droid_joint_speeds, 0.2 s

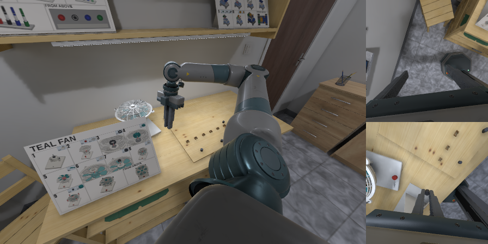R joints 114 83 -106 124 -74 87 137, 426 -413 190, 0 21 -98, -100 9 2, 15. L joints 13 116 5 110 121 -98 21, 378 532 386, 0 0 -100, 0 -100 0, 128. Torso joints 670. Base. Head -56 40. Camera 101 -70 605, 43 -63 -64, -83 -56 0

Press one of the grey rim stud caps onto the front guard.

[-0.08, -0.55, -0.05, -0.54, -0.05, -0.26, 0.60, 1.00, 0.01, 0.00, 0.00, 0.00, 0.00, 0.00, 0.00, 0.00, 0.000, 0.000, 0.000, 0.00, 0.00, 0.00]
